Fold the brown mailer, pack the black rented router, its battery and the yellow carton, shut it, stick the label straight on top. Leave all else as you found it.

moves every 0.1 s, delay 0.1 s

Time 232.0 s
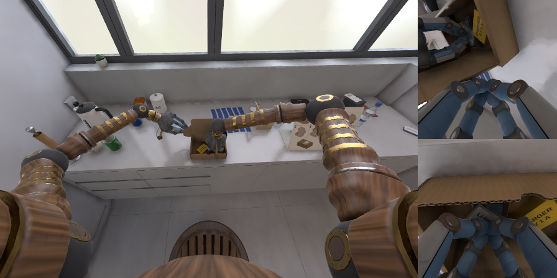C552 R513697383496597524430480569002t500490674i508501675m499511677r491500675e606582340 L466672395575565517449572453002t500510681i510500681m499489681r488500681e360609297 E500552

Rm501467475r529500478 L521499479500484500500m499509495e486490487
Rm501466475 L521499486500483500500e490484497
Ri470499478r530499478 L518499492500484500500t500494497r507501496e495484503
L515499495500485500500e500501499
Rt500516490i473499480m500468477r527500480 L514499497500485500500i493498496e505521493
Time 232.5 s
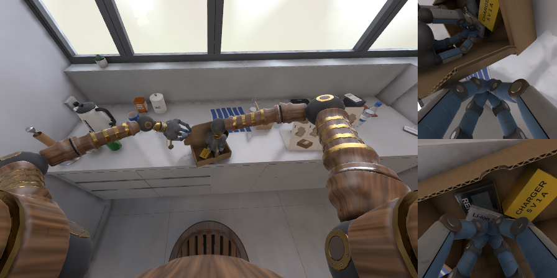C552 R513697383495597525430479568001t500491674i508501676m499511678r491501676e606582340 L474671391567564537465572440002t500511680i510500680m499489681r488500680e354603293 E500552

Rt500515491i474499481m500470478r526500481 L515499498500484500500t500495497m499508495e510533491
Rt500518488i470499477m500466474r530500477 L516499500501482501500
Rm501465474 L516500503501481502500m499508495r507501496
L515500504501480502500t500495497
L515500505501479502500i494499496
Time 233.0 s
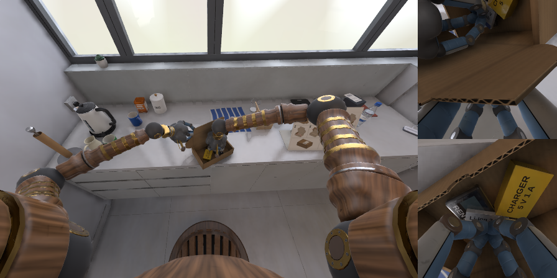C552 R513696383495596526430478568001t500491674i508502676m499511678r491501676e607582340 L480670392555564554483571432003t500511680i510499680m499489681r488500680e362624287 E500552

L515501505501479502500m498508496
L514501507501478502500
L514502509501478503500r506501496e546539505
Rm501465473 L514503509501478503500t500496497e546533509
L512503509501481503500
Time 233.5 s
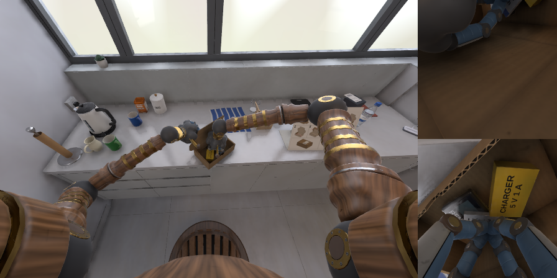C552 R513696384494596526430477568001t500491674i508502676m499511678r491501676e607582340 L485670397533564569509571430003t500511680i511499680m498489681r488501680e381645286 E500552

L503503503501495503500m499507495
L495502495501508504500m499507496
L489501491501514503500i494499497
L489500490501516501500
L488499491501517500500m500507496r506501497e466466501
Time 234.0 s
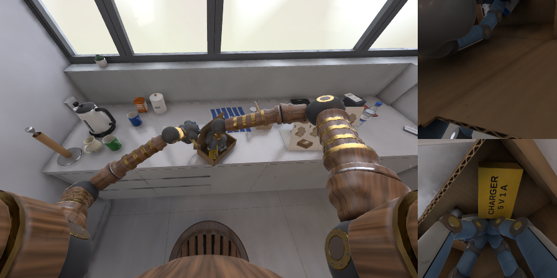C552 R513697383495597524430479568001t500490675i508501676m499511678r491500676e606582340 L483671395541564565498572430003t500511679i511499680m498489680r488501679e374640285 E500552

L489499491500518500500
L488500493500518501500
Rt500514492i477499484m501473481r523500484 L487501496500518500500
Rt500507496i485500491m500481488r515500491 L486501498499518500500i495500497
Rt500501499i494500496m500490494r506501496 L486500498499518500500m499506497
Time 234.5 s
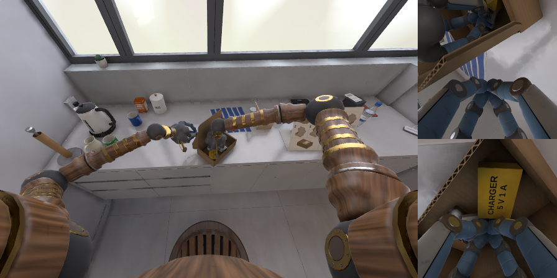C552 R513697383496597524430480569002t500490676i508501676m499511678r491500676e605582340 L478671391559564548475572435003t500511679i511499680m499489680r488501679e357616289 E500552

Rt500496501i501500500m499498498r499501500 L487499500500517500500
Ri501500500m499498498r499500500 L487499502500515500500r505501497e495470514
L489499504500512500500m499506496e501493506
Rt500503499i492499496m500489494r508500496 L492498504500510500500t500496497e504506502
Rt500513493i479499486m500475484r521500486 L493499503500509500500
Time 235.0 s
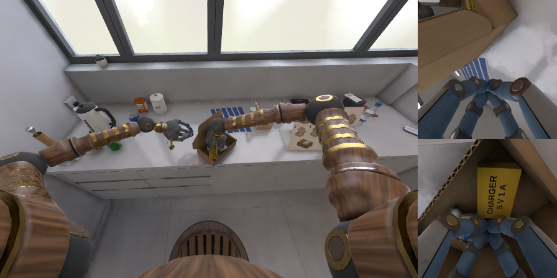C552 R513697383496597524430480569005t500488676i510501677m499512678r489500677e605582340 L471671391570564531458572445003t500511679i511499680m498489679r488501679e354603293 E500552

Rt500521486i468499475m500464473r532500475 L493498502499508500500m500506497
Rm501466474 L491496499499507501500t500496498
Rr530501477 L490495496499506502500i495499497
Rt500519487i470500477 L494496496t500500499i500499500m500501500r502501500
Rt500520488m501466475r531501478
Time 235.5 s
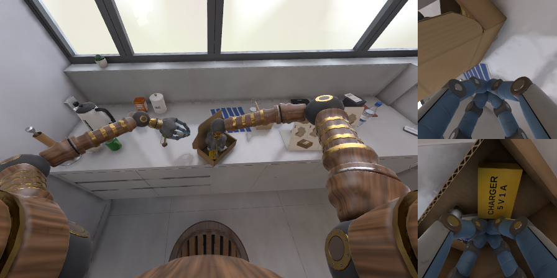C552 R513697383496597524430480569002t500489675i508501676m499510677r491500675e605582340 L467670390572566523452571448005t500513679i511499680m498488680r487501680e354604292 E500552

Rr531500478 L501499499t500500499m500501499
Rt500516489i474499480m501471478r526500480
Rt500510493i481498487m502478485r519500487 Lt500499500r503500499
Rt500504496i490498493m502487491r510501493 Lt500501500i501499499m500500499
Rt500498500i499498499m502496497r501501499 L502499499t500501498i497499497m500503497r503500497
Rt500497501i502498500m502499499r498502500 Lr504500496
Rt500497501i501498500m502499499 L502499499t500495495i490499493m500511493r511500492
Rt500503498i493498495m502491494r506501496 Lt500499499i498499498m500503498r503500497
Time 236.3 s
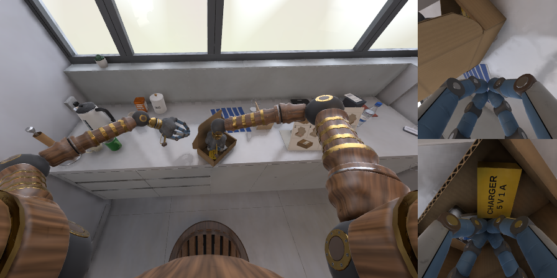C552 R513697383496597524430480569007t500487676i511500677m500513678r488500677e605582340 L467670391572566523452571448005t500514677i510499677m498489678r489502678e354604293 E500552

Rt500512493i479498486m502477485r520501487 Lr503500498
Rt500520486i469499475m501467474r531501476 Lr502500499
Rt500516490i475499481m501473480r525501482
Rt500509494i483498488m500482487r516501489
Rt500503498i492498495m500491494r507500496
Rt500497501i501498500m500500499r498500501
Rt500496501i503499501m499502500r496500501 Lr504500498
Rt500496501r497500501
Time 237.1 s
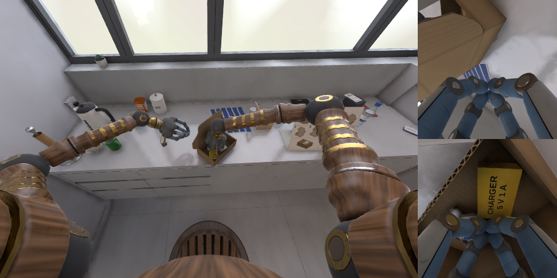C552 R513697383496597524430480569008t500485675i512499676m500513677r488500676e605582340 L467670391572566523452571448007t500515677i511499677m498488678r489502678e354604293 E500552

Rt500501499i495499497m499494496r504500497 Li498498499
Rt500511494i481499488m499480487r518500488
Rt500519487i470499477m499469476r529500477 Lm501503498
Rt500516490i476499482m500475482r524501483 Li497499499
Rt500509494i485500489m500484489r515500490
Rt500502499i494500496m500493496r506500497
Rt500496502i502500501m500502501r497500502
Rt500495502i504501502m499504502r495500502
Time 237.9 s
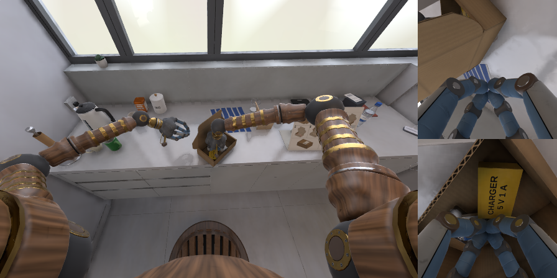C552 R513697383496597524430480569005t500486675i510498675m501511675r490499675e605582340 L467670390572566523452571448007t500515677i511499678m498488678r489502678e354604293 E500552

hold
Rt500502499i495500497m500494497r505499497
Rt500512493i480500487m500479487r520500487
R501500499t500521487i469500476m500468476r531500477
Rt500517490i474501481m500474481r526500482
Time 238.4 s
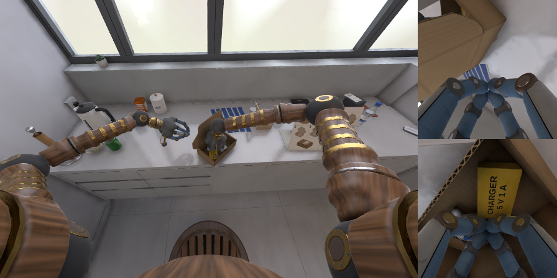C552 R513697383496597524430480569003t500487674i509498674m500509675r490498674e605582340 L467670391572566523452571448007t500515677i511499678m498488678r489502678e354604293 E500552

Rt500510494i483500488m500483488r517500489
Rt500504498i491500495m499491495r508500495
Rt500498501i500499500m499500500r499501500
Rt500495502i504499502m499504502r496500502
hold
Rt500501499i496499498m500496497r504500498
Rt500511493i482499488m500481487r518500488
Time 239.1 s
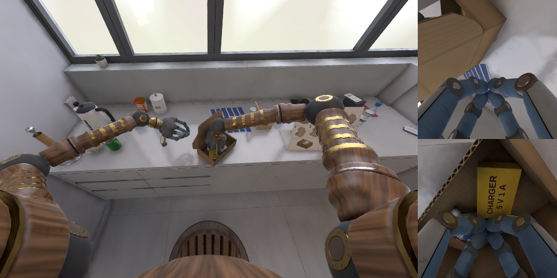C552 R513697383496597524430480569008t500485675i512498676m499513676r488499676e605582340 L467670391572566523452571448007t500515677i511499678m498488678r489502678e354604293 E500552

Rt500519487i471499477m500469477r530501477
Rt500516489i475500481m500474481r525501481
Rt500510494i484500489m500483489r516501489
Rt500503498i493500495m500492495r507500495
Rt500497502i501501501m500501501r499500501
Rt500495503i505501503m501504503r495500503
Rt500496502m501504502
Rt500500499i497501498m501496497r503499498
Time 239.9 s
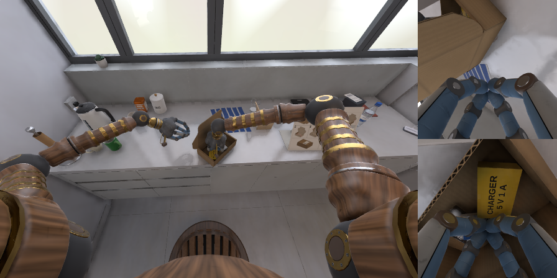C552 R513697383496597524430480569008t500484675i512498676m500512676r488498676e605582340 L467670391572566523452571448007t500515677i511499678m498488678r489502678e354604293 E500552

Rt500511494i482501488m500481488r518500488
Rt500521487i469501477m500469477r531500477
Rt500520488i470501478m500471478r529501478
Rt500519488m500471479r528501479
Rt500519489r528501480
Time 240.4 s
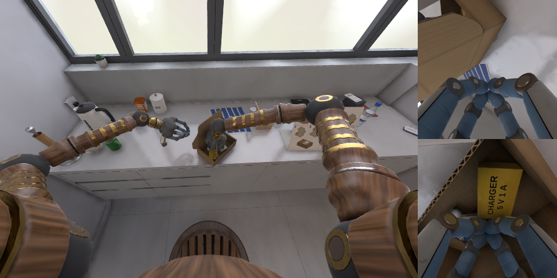C552 R513697383496597524430480569001t500488675i509499675m500509675r491498675e605582340 L467670390572566523452571448007t500515677i511499678m498488678r489502678e354604293 E500552

Rt500519489i471501479
Rt500520489m500470479r529501479
Rt500517489i474501481m500473481r526501481
Rt500511493i481500487m500481487r519500487
Rt500505496i489500493m499489493r510499493
Rt500499500i498499499m499498499r502499499
Rt500497502i502499501m499502501r498499501
Rt500497501m499501500
Rt500501499i495499497m499495497r505499497
Rt500511493i481499487m499480487r519499487
Rt500520486i470499476m499469476r530499476
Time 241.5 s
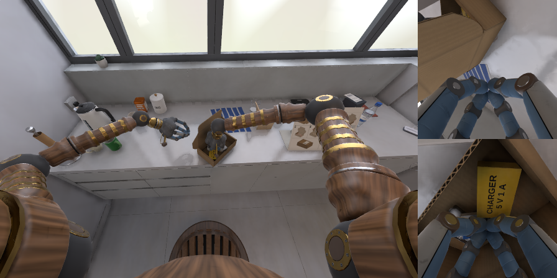C552 R513697383496597524430480569006t500486676i511498676m499511676r489498676e605582340 L467670391572566523452571448007t500515677i511499678m498488678r489502678e354604293 E500552

Rt500517489i474500480m499473480r526499480
Rt500511493i483500488m499482488r518500488
Rt500505497i492501494m500491494r509500494
Rt500498501i500501500m500500499r500501500
Rt500496502i504501502m500504502r496501502
Rm500503501
Rt500501499i497500498m500496497r504500498
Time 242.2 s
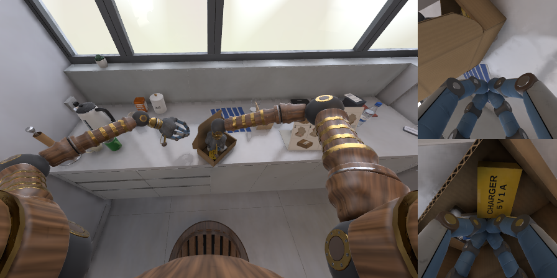C552 R513697383496597524430480569007t500486675i511499676m499512677r488498676e605582340 L467670391572566523452571448007t500515677i511499678m498488678r489502678e354604293 E500552

Rt500510493i482500488m500481487r518500488
Rt500519487i470500477m500469477r530500477
Rt500520488i471500478m500470478r529501478
Ri472501479m501471479
Ri472501479m501471479r529502479
Rt500519488
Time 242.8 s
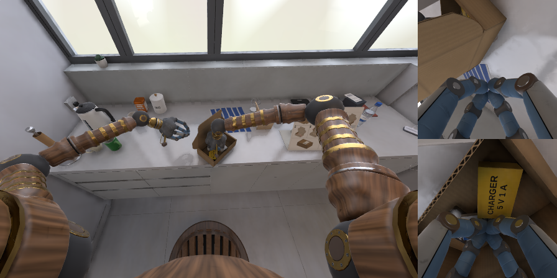C552 R513697383496597524430480569001t500489675i508499675m499509675r491498675e605582340 L467670390572566523452571448007t500515677i511499678m498488678r489502678e354604293 E500552

Ri471500479m501470478
Rt500517490i474500482m501473481r526501481
Rt500511493i482500487m502481487r519500487
Rt500505497i490499493m502489493r511500493
Rt500499500i499499499m502498499r502499499
Rt500497501i502498501m501501501r498500501
Rm501501501r498500501
Rt500498501m501500500
Rt500507496i488499492m501487491r512500492
Rt500516490i475499482m500474481r525500482
Rt500521486i469500476m500468475r531501476
Rm500470478r530501478
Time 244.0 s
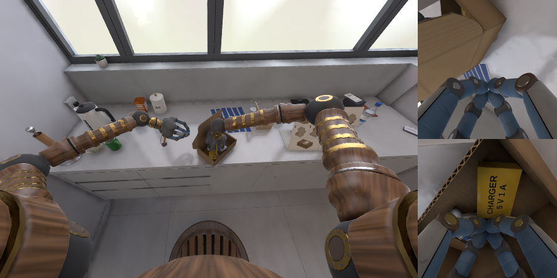C552 R513697383496597524430480569002t500488675i509498675m500509675r491498675e605582340 L467670391572566523452571448007t500515677i511499678m498488678r489502678e354604293 E500552

Rt500520487i471501478
Ri470501478m500470478
hold
Rt500520488m500469477r530501478
Rt500515491i477500484m500476483r523501484
Rt500509495i485500490m500484490r515500490
Rt500503498i493500496m499492496r507500496
Rt500497501i502501501m499501500r498499501
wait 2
Rt500507496i487500492m499486492r513499492
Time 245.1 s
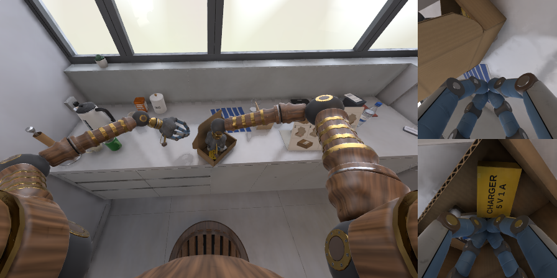C552 R513697383496597524430480569007t500486676i511500677m499512677r488498677e605582340 L467670391572566523452571448007t500515677i511499678m498488678r489502678e354604293 E500552

Rt500516489i474500481m499473481r526500481
Rt500521486i468500475m500467475r532500475
Ri470501477r530501477
Rt500520487
Rm501469477
Rt500520487r530501477
hold
Rt500517490i475500482m500473481r526501482
Rt500511494i482500489m501481488r518500489
Rt500505497i491499494m501490493r510500494
Rt500498501i500499500m502499499r501500500
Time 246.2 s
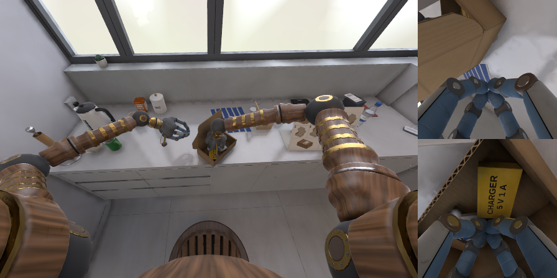C552 R513697383496597524430480569002t500488676i509499676m499510677r490498676e605582340 L467670391572566523452571448007t500515677i511499678m498488678r489502678e354604293 E500552

Rt500497501i502499500m501501500r499500500
Rr499500500
Rt500504497i492499494m501490494r508500494
Rt500513491i478499485m501477484r522500485
Rt500520486i469499476m501468475r531500476
Rt500516490i475499482m500474481r525501482
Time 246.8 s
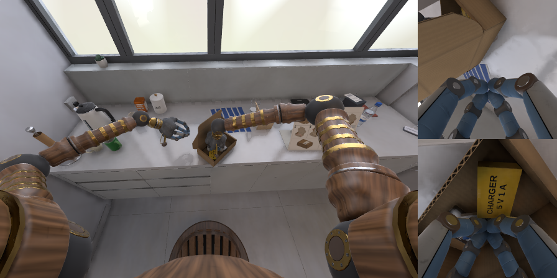C552 R513697383496597524430480569002t500488675i509499675m499510676r490498675e605582340 L467670391572566523452571448007t500515677i511499678m498488678r489502678e354604293 E500552

Rt500510494i484499489m500483488r516501489
Rt500503497i492499495m500492494r507502495
Rt500497501i501499501m500501500r499501501
Rt500496502i503500502m500502501r497501502
hold
Rt500503498i493500495m500492495r507500495
Rt500513492i479500485m500477485r521500485
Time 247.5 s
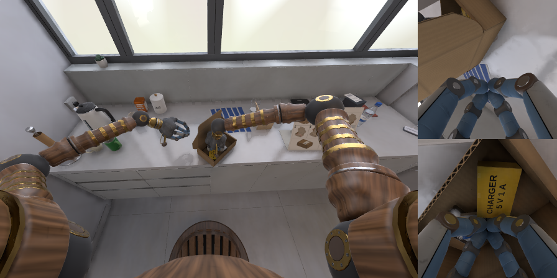C552 R513697383496597524430480569007t500486676i511499676m499512677r488499677e605582340 L467670391572566523452571448007t500515677i511499678m498488678r489502678e354604293 E500552

Rt500521486i469500476m501467475r531500476
Rt500520487m501469477r529501478
Rt500520488i471501479r529501479
hold
Rt500520488i471501479r529501479
Ri470501478m500469477
Rt500517489i474500481m500473480r526501481
Rt500511493i482499488m500480487r518500488
Rt500505497i490499494m499489493r510499494
Rt500498500i499499499m499497499r501499499
Rt500497501i502500501m499501500r498499501
Rt500497501
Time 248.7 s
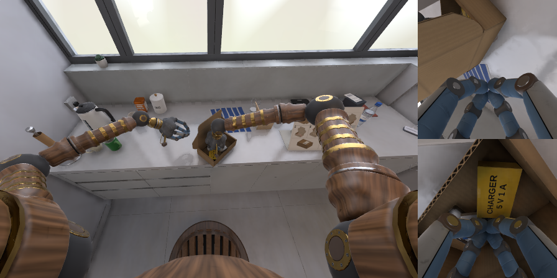C552 R513697383496597524430480569007t500486676i511499677m499512677r488498677e605582340 L467670391572566523452571448007t500515677i511499678m498488678r489502678e354604293 E500552

Rt500499500i499500499m500498498r501499499
Rt500509495i485500490m500483490r515499490
Rt500518488i473500479m500471479r527499479
Rt500520486i471500477m500469476r529499477
Rt500513492i480500486m500479485r520500486
Rt500507496i489499493m499488492r512500493
Rt500500499i498499498m499496497r503501498
Rt500496502i504499502m499503501r497501502
hold
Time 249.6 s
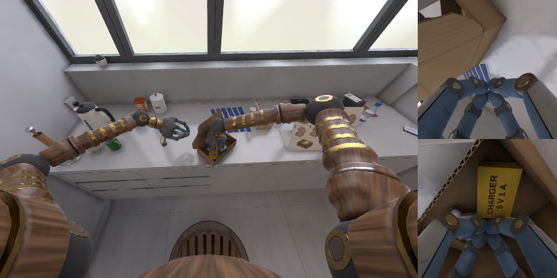C552 R513697383496597524430480569005t500486675i509499675m498511676r489498676e605582340 L467670391572566523452571448007t500515677i511499678m498488678r489502678e354604293 E500552

Rt500498501i501500501m499500500r499501500
Rt500508495i486499491m500485490r514501491
Rt500517489i474499481m500472480r526501480
Rt500519487i472499478m500471477r528501478
Rt500512492i482500486m500480486r519501486
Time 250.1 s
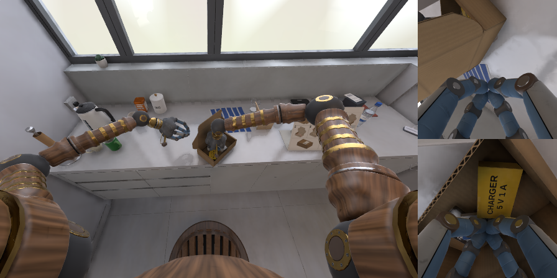C552 R513697383496597524430480569004t500487674i508499674m498510675r490498674e605582340 L467670390572566523452571448007t500515677i511499678m498488678r489502678e354604293 E500552

Rt500505496i490500493m500489493r510501493
Rt500499500i499500499m500498499r502500499
Rt500495502i505500503m501504502r495500503
Rm501504502
Rt500498501i502500501m501501500r498500501
Rt500509496i486500491m501485491r514500491
Rt500518489i473500480m500472480r528501480
Rt500521487i470501477m500469477r531501477
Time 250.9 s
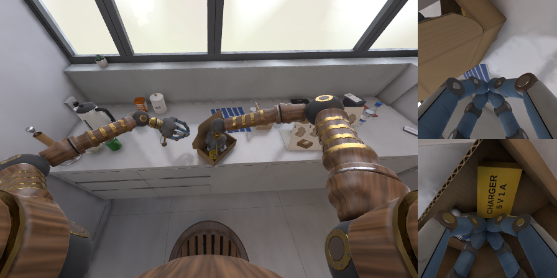C552 R513697383496597524430480569004t500486675i510499675m499510674r489498675e605582340 L467670391572566523452571448007t500515677i511499678m498488678r489502678e354604293 E500552

Ri471501479m501471479r529501479
Rt500519488
Rt500519488m501471479r529501479
Rt500520488i471501478m501470478
Rr529502478
Rt500514492i479500485m500478485r522502485
Rt500508495i487499491m500486491r514502491
Rt500501499i495499497m500494497r505501497
Rt500496501i503498501m500502501r498501501
Ri502499501r498500501
Rm501501500
Rt500508495i487499491m500486491r513500491
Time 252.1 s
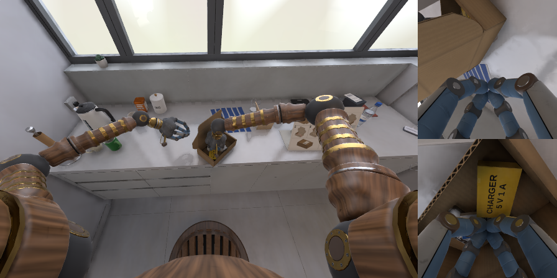C552 R513697383496597524430480569007t500485676i511499677m499512677r488498677e605582340 L467670391572566523452571448007t500515677i511499678m498488678r489502678e354604293 E500552

Rt500517489i474499481m500473480r526500481
Rt500520486i470499476m500469476r530501476
Rt500513492i479500486m500479485r521501486
Rt500507496i488500492m501488492r512500492
Rt500501499i497500498m501496497r503500498
Rt500496502i504501502m501504502r496500502
Li498499499
hold
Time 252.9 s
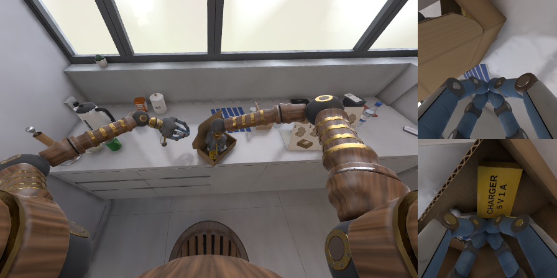C552 R513697383496597524430480569007t500485675i511499676m500512676r488498676e605582340 L467670390572566523452571448007t500515677i511499678m498488678r489502678e354604293 E500552

Rt500507496i487500492m500487491r512499492
Rt500516490i475500482m500474481r525499482
Rt500519486i471501477m500470476r529499477
Rt500512492i481501486m501480486r519500486
Rt500506496i489500493m500489493r511500493
Rt500499500i498500499m500497499r502500499
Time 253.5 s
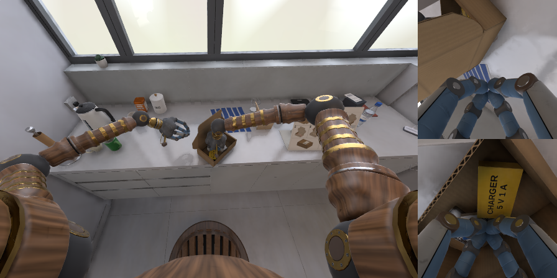C552 R513697383496597524430480569004t500486675i509498674m499510674r490498674e605582340 L467670390572566523452571448007t500515677i511499678m498488678r489502678e354604293 E500552

Rt500495502i505500503m500505503r495501503
Ri505500502m499504502
hold
Rt500504499i493500496m500492496r508500496 L500499496500500501500t500504501i505499501m501496501r497500501e500495503
R502495499t500508497i486500493m501486492r514500493 L493496480498496503500t500501501m501497501e489482494
R503490498t500510496i486500492m501486491r514501491 L485492461496492506500t500505501m501496500r496500500e477467482
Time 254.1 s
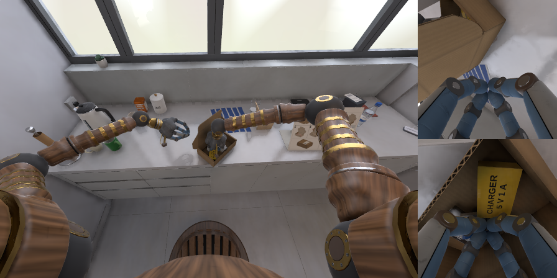C552 R513696382496597524430480569004t500487675i510499675m499510675r490498675e605581339 L465669384569569524452568444012t500517678i514498678m499486679r486502679e352600291 E500552

R504487497t500510496i487501492m500487492r514501492 L481490450495490508500t500498498i496500497m500505496r505500496e474459477
R504487497t500492503i509501503m500509503r491501503 L483490448495489508500t500501500i504500500m500496500r496499500e479464477
R506488498500497500500t500493504i510500504m500509504r491501504 L491492450494488509500t500500501e486489476
R509489499499494500500t500492503i511500504m500510504r490501504 L501495454492488510500t500504502i508500502m501492502r492499502e495505486
R514490499499489499500i506500502r494501502 L514499461492487510500r495499501
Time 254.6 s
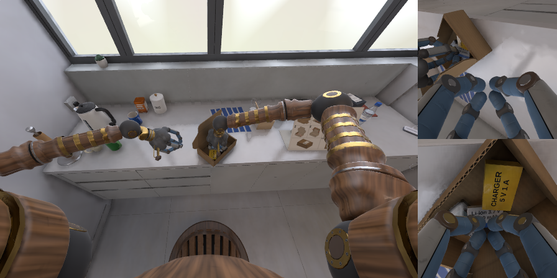C552 R516690382495597523427480566018t500481678i518499678m499518678r482499678e610576339 L459666361552580529456555429017t500519679i518498678m499482678r483502678e341588278 E500552

R518490498499485498500t500497500i505500501m500505501r495500501e511484496 L525502467492486510500t500503501i504501501m501496501r495499501
R520491497498483498500r497500500e513482495 L533504473492486511500t500503500i503501500m500497501
R519492497498482499500t500498500m501503500r497500500e514483494 L537505478492486511500i503501500m500497500r497499500
R519492498498483499500t500498500i502501500r497500500 L539506483493486511500t500504500i504501500m500496500r496500500
R518490498498483498500t500498500i502501500m501502500 L538506489493486511500t500501500i502501500m500498500r498499500
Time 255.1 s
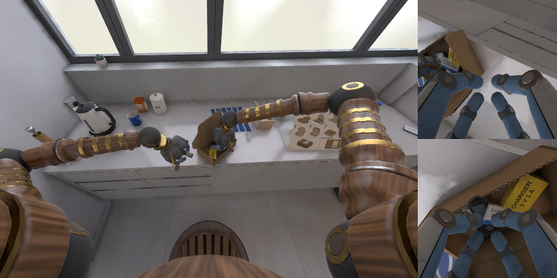C552 R525685381491598519410484540026t500477678i523499679m500523679r477500679e617566335 L474668347528592529469537412027t500523679i523499679m500477679r477500679e354597298 E500552

R518491497498483498500t500497500i503501500m500503500r497500500 L537507497492486511500t500504500i504501500m500495500r495500500
R519491497498483498500 L535508505492486511500t500502500i502500500m500498500r498500500e561507557
R518492497498483499500t500496500i504500500m500504500r496500500 L533509513493486511500t500506500i506500500m500494500r494500500e562502551
R518493497498483499500t500498500r498500500 L531510521493486511500t500502500i502500500m500498500r498500500
R516499497498485498500t500496500i504500500m500504500r496500500 L529511525493486511500t500506500i506500500m500494500r493500500
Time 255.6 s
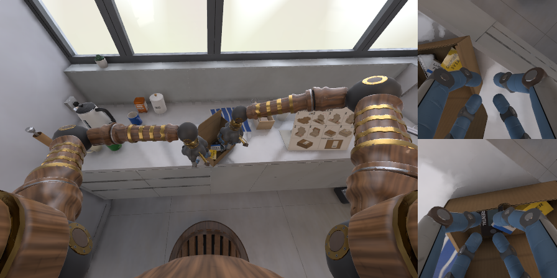C552 R535681380489599512401488508035t500473678i527500679m500527679r473500679e624560331 L491674352503598519489519402038t500529679i528500679m500472679r472500679e386601326 E500552

R513507498499487498500e503501498 L527512526494487510500t500502500i502500500m500498500r498500500
R508514498499492499500e499507501 L519516520496491507500t500505500i505500500m500495500r495500500
R502516498 L511519511498494504500
R499517498 L504520504t500502500
R499517498 L500521500500500500500
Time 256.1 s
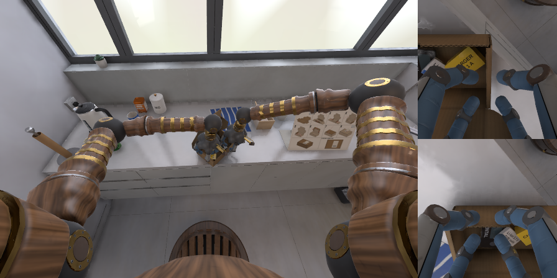C552 R538690379489599509401490496040t500470678i529500679m500530679r470500679e624564331 L500684361488599510503510401048t500534679i533500679m500467679r467500679e406605335 E500552

R499510499 L499520499e501507497
R499503499 L499518499
L499511499
hold
hold
